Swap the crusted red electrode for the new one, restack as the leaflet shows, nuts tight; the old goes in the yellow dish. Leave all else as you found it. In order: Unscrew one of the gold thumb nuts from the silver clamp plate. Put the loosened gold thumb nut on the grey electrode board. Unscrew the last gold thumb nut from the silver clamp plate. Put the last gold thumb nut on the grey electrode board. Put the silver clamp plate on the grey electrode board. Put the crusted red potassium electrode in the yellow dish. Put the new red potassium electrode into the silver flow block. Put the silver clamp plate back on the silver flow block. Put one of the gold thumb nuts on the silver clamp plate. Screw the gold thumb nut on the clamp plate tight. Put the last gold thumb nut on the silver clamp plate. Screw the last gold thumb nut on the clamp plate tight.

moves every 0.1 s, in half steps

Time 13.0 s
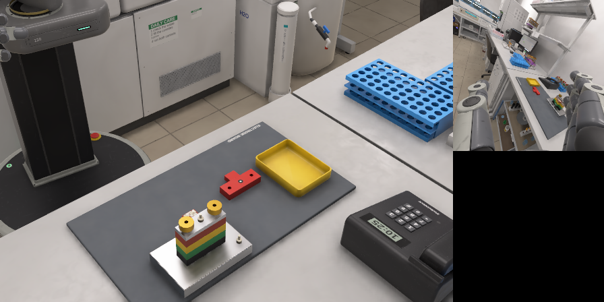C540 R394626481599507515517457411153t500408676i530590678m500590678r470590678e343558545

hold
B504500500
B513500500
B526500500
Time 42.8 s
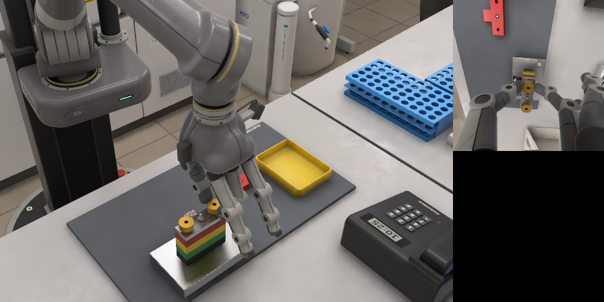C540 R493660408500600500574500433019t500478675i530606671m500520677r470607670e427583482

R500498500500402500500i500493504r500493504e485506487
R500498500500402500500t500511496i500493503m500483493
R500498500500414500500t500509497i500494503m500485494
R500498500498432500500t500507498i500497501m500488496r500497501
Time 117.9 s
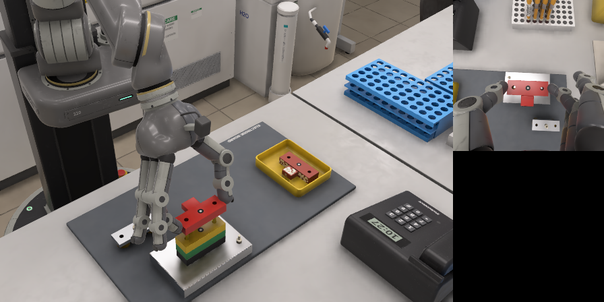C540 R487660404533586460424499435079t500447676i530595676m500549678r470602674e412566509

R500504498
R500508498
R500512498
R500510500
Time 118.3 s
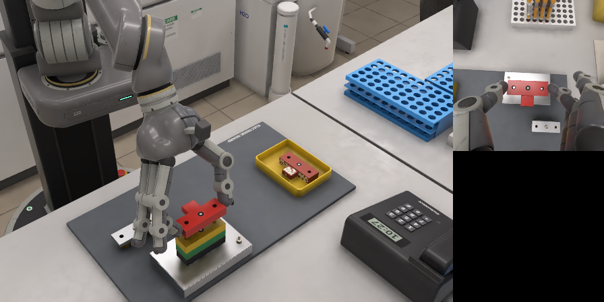C540 R487661404533586460424499435079t500447676i530595676m500549678r470602674e412566508

R500506500
hold
hold
hold
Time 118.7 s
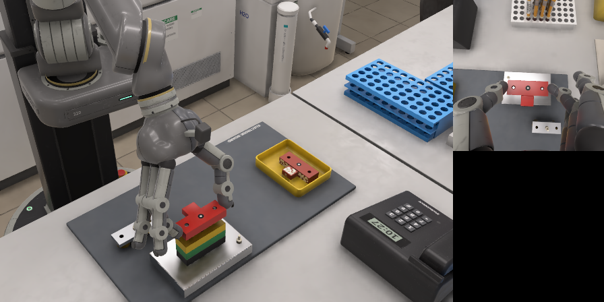C540 R487662404533586460424499435079t500447676i530595676m500549678r470602674e412566508

R500510500
R500522500
R500524500
R498516500
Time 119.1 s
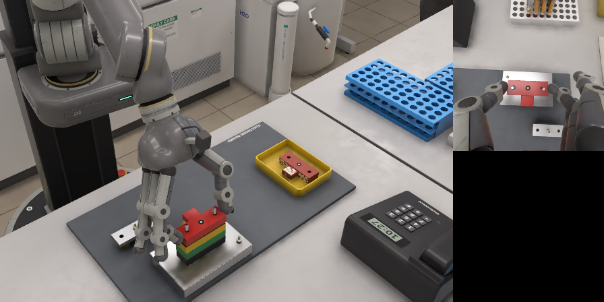C540 R487666404533586460424499435079t500447676i530595676m500549678r470602674e413567506

R498508500
hold
hold
R500500500t500507500i500499500m500489499r500505497
Rt500502500i500499500m500496500r500502499
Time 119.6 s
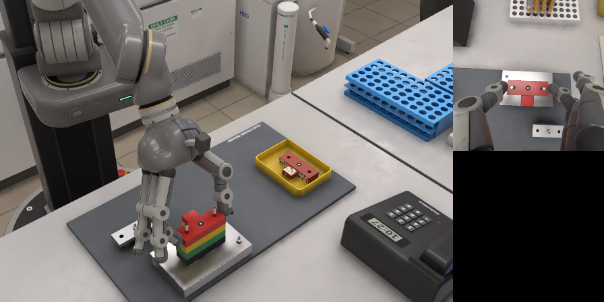C540 R487667404533586460424499435079t500447676i530595676m500549678r470602674e413567506

R500498500t500499500i500501500m500501500r500501500
Rt500498500i500501500m500502500r500499500
Rt500497500m500503500
Rt500496500m500504500
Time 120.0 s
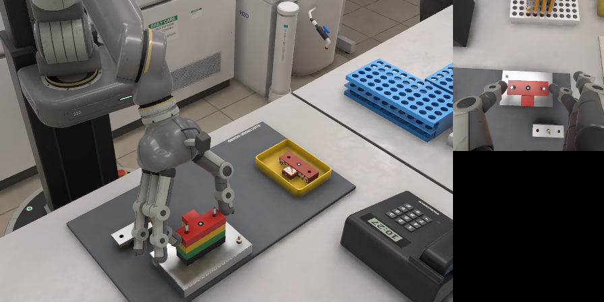C540 R487666404533586460424499435085t500444676i530596676m500552678r470601674e413567506

Rt500488500i500514492m500512500r500512493
Rt500486500i500517490m500516500r500516489
Ri500516490
Ri500516489r500506496
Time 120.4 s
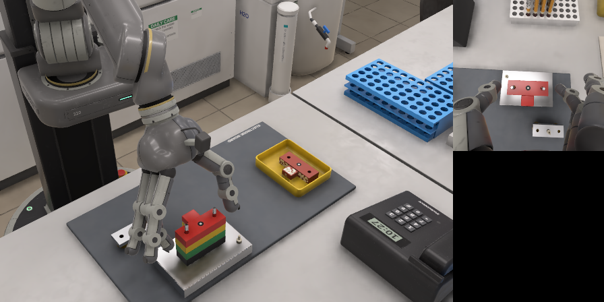C540 R487666404533586460424499435113t500431676i530612667m500567678r470612667e413567506

Ri500513490r500512490
hold
R500494500i500503497
R500478500i500505496
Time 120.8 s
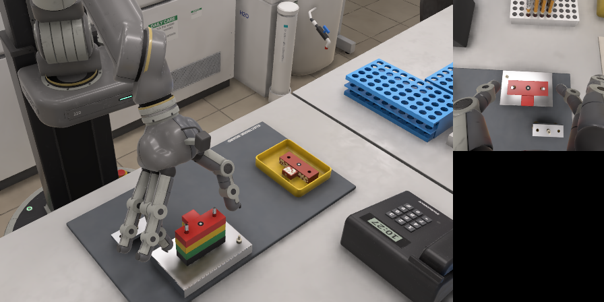C540 R487665404533586460424499435115t500430676i530620661m500568678r470624658e413567506

R490466503t500506500i500505496m500495500
R469466513500502502500t500505500r500501499
R444482523m500495500
R419516534500502502500t500502500m500495500
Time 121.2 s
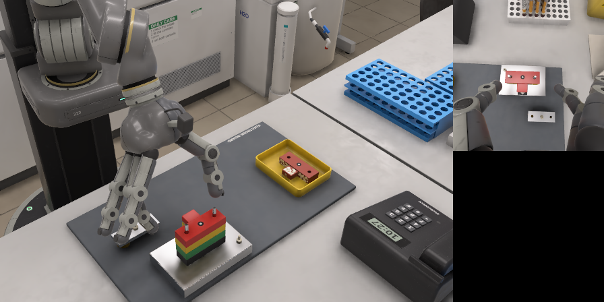C540 R478660408531586459423498436106t500434676i530623658m500563678r470625657e410564513

R403544537498504502500
R405556537498504502500t500502500
R421554531t500499500
R448546521500502502500t500503500i500500499m500493500r500498502
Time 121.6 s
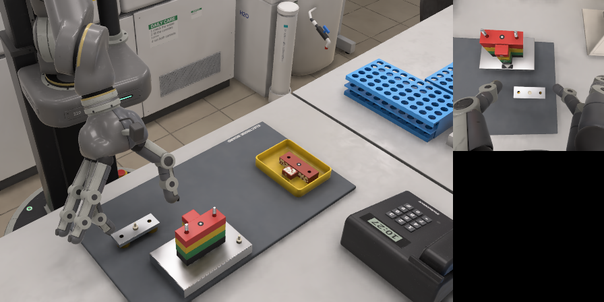C540 R459672415530586458422496438102t500435676i530623659m500560678r470625657e406562522

R473532511t500501500i500502498m500499500r500500501
R490516505t500503500i500503497m500501500
R498506500i500503497
Ri500505496
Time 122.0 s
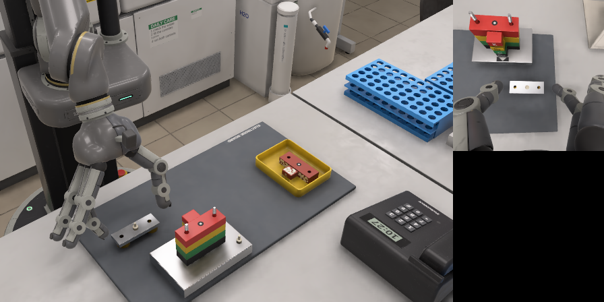C540 R457675416529586458422496438099t500437676i530621660m500559678r470624658e406562522

Rr500501499
Ri500504497
Ri500501499
Rr500502498
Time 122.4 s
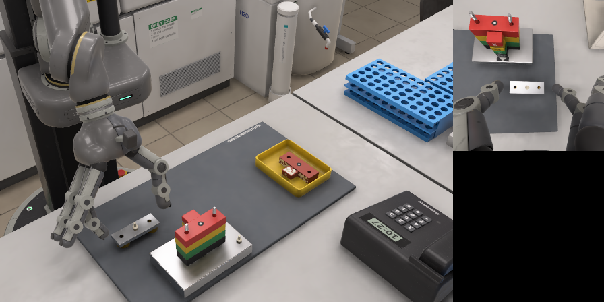C540 R457675416529586458422496438099t500437676i530625657m500559678r470623659e406562522

hold
R500504500t500501500m500498500
R500516500500498500500t500505500i500499500m500493500r500500499
R500526500500496500500t500501500i500502498m500498500r500502498
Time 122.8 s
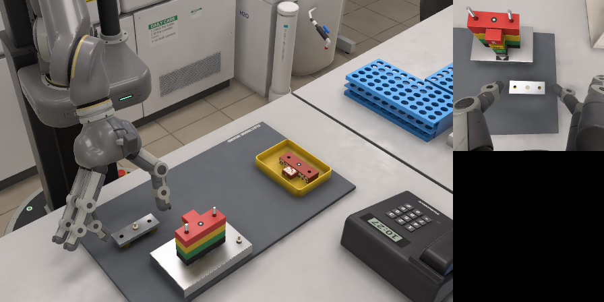C540 R457678416529586458422496437093t500439676i530621661m500556678r470621660e406562521

R498528500t500505500i500501499m500494500r500501499
R498524500t500504500i500505496m500495500r500504496
R500518500t500510500r500504496
R500514500t500510500m500495500
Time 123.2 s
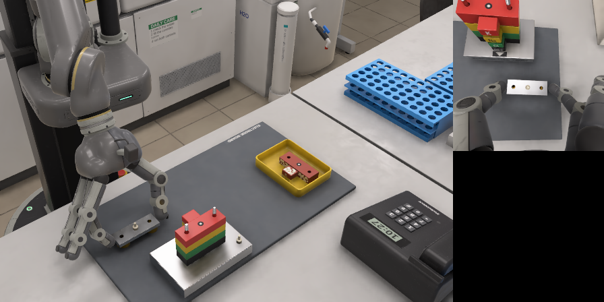C540 R457682415530586458423496437083t500445676i530624658m500551678r470620661e406563517

Rt500504500m500495500
R500504500t500499500m500497500
Rt500503500i500498502m500492500r500503497
Rt500507500i500494505m500487499r500499501
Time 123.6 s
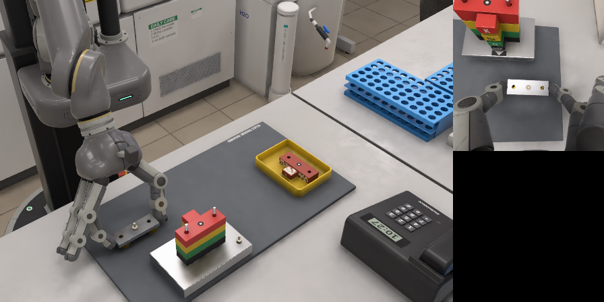C540 R457683415530586458423496437081t500446676i530624658m500550678r470619662e406563516

Rt500509499i500493506m500486498r500495504
Rt500510499i500492506m500485498r500493505
Rt500510499i500492506r500493505
R500492500i500492506r500493505
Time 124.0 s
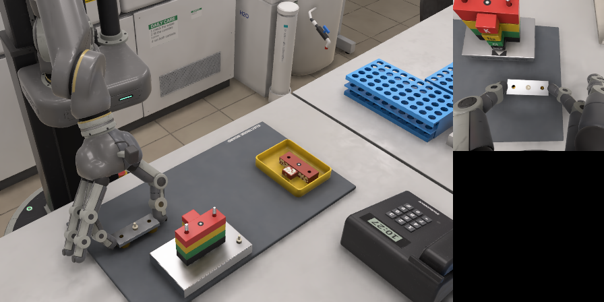C540 R457683416530586458423496437079t500447676i530614666m500549678r470612667e406563516

R500478500i500492505r500492505
R506458497i500492505
R516438495500498500500i500492505
R535428487i500492505r500495502
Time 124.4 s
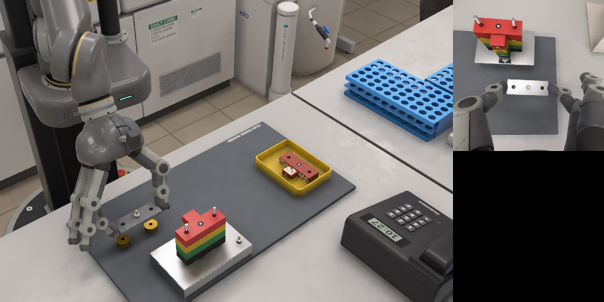C540 R459673415530586458423496436079t500447676i530605672m500549678r470604672e406562521

R558428477
R578436471i500496502r500495503
R585446468r500494503
R581460468
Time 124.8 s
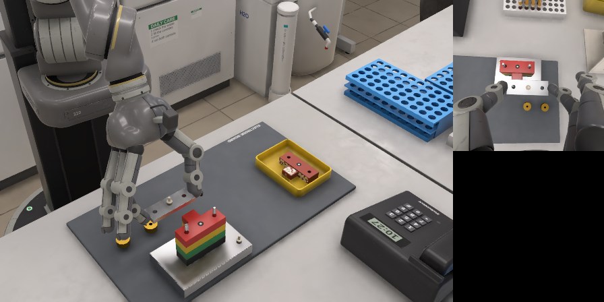C540 R476659409530586459423496436079t500447676i530599675m500549678r470597675e409563518

R574472471i500498501r500498501
R554488479i500497501r500498501
R533502489
R516508495498498498500
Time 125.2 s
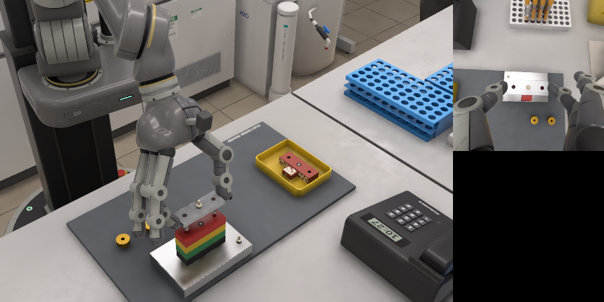C540 R486658405530586459423496436079t500447676i530596676m500549678r470595676e413565511

R504506498i500498501r500499500
hold
hold
R500502500
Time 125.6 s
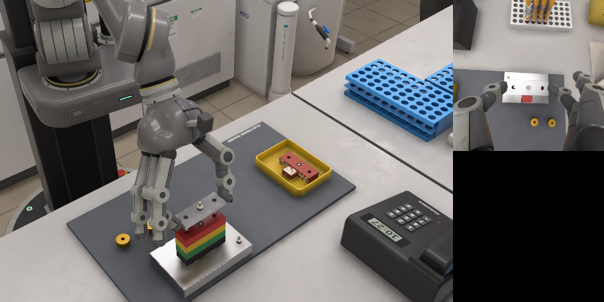C540 R487658404531586458424496436079t500447676i530595677m500549678r470594676e413566510

hold
R500500500
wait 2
R500504502
R500508502
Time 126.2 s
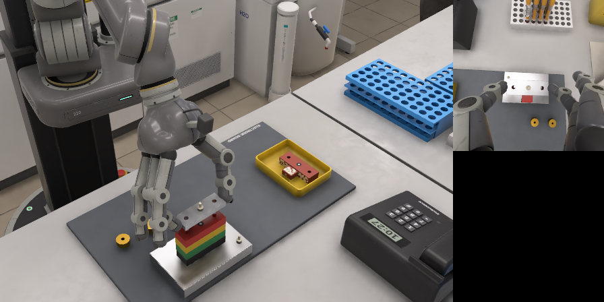C540 R487659405531586458424496436079t500447676i530594677m500549678r470594676e413566510

R500510502
R498508500
R498508500
R500508500
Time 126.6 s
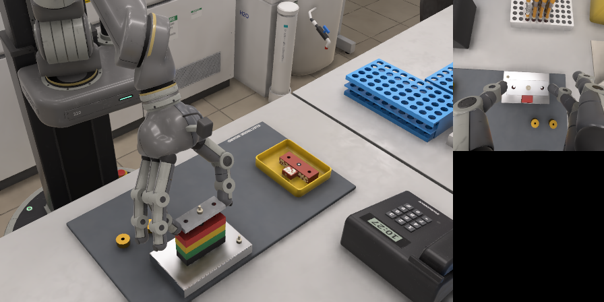C540 R486661405531586458424496436079t500447676i530594677m500549678r470594676e413566510

hold
R500504502
hold
hold
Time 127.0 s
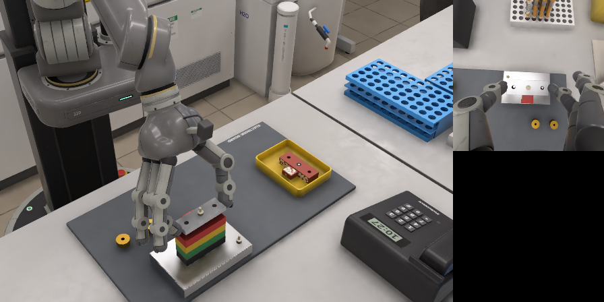C540 R487662405531586458424496436079t500447676i530594677m500549678r470594676e413566509

R498504500
R498508500
R498512500
R498510500
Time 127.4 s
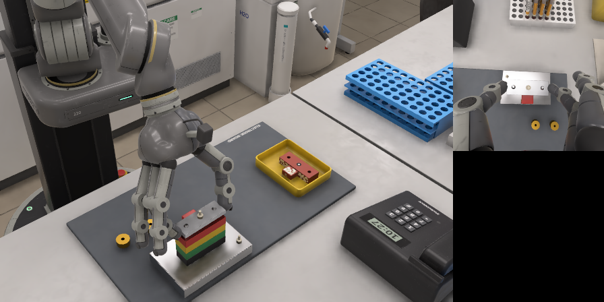C540 R486664405531586458424496436079t500447676i530594677m500549678r470594676e414566509

R500506500
hold
hold
R500500500
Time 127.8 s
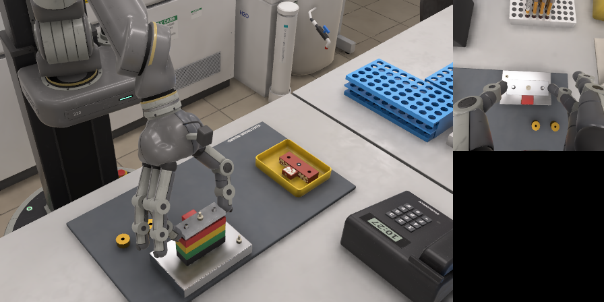C540 R486664405531586459424496436079t500447676i530594677m500549678r470594676e414566508

R502496500500500500500
hold
R500498502
R498498504
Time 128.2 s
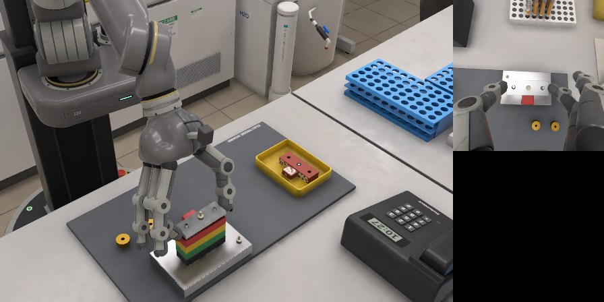C540 R487664405531586459424496436079t500447676i530594677m500549678r470594676e414566508

R498498504
R496500502
hold
R496500500
R496500498
R498500498
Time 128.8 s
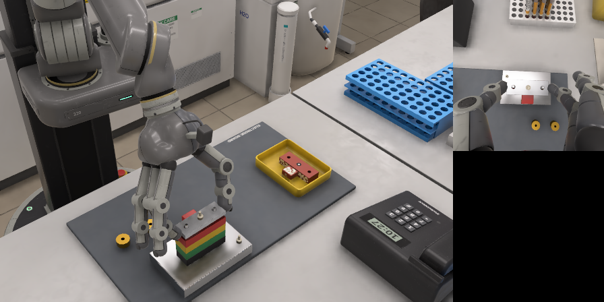C540 R486664405531586458423496436079t500447676i530594677m500549678r470594676e414566508

R502500498
hold
R502500502
hold
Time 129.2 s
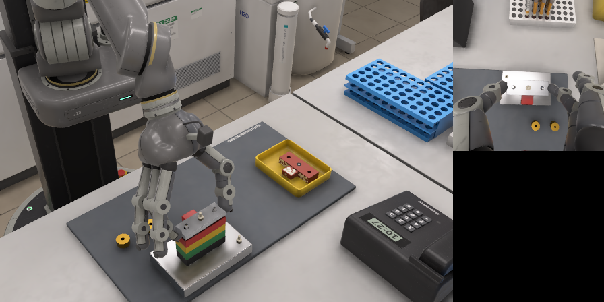C540 R487664404531586459423496436079t500447676i530594677m500549678r470594676e414566508

R498500502
hold
hold
R498502500
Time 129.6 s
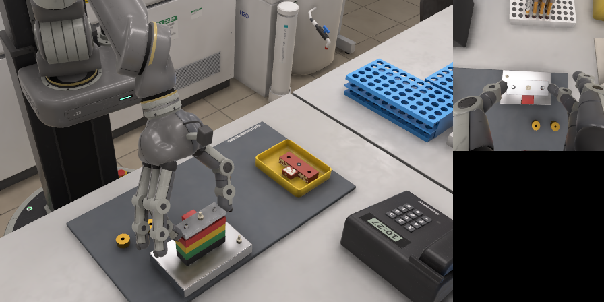C540 R486664405531586458423496436079t500447676i530594677m500549678r470594676e414566508

R498504500
R500504500
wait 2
Rt500508500m500489499
R500498502t500503500m500496500
Rt500499500m500501500
